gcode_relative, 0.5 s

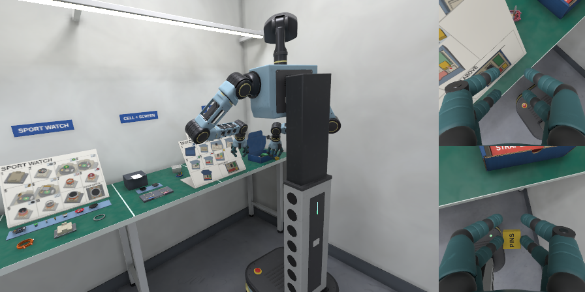R 314 -211 84, 31 -22 -92, -12 -97 19, 24, tips 19 -20 131, 19 20 131, -19 20 131, -19 -20 131. L 351 57 148, 45 -26 -85, -59 -80 -7, 32, tips 19 24 131, 19 -24 131, -19 -24 131, -19 24 131. Base. Camera -689 780 506, 85 -47 -23, -50 -86 -8

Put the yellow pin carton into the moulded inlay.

T1 G91 G1 X0.2 Y0.0 Z-0.1 A0.0 B0.0 C0.0 S24.0
T2 G91 G1 X0.2 Y0.1 Z-0.1
M100 (base) 0.8 -33.9 -0.3
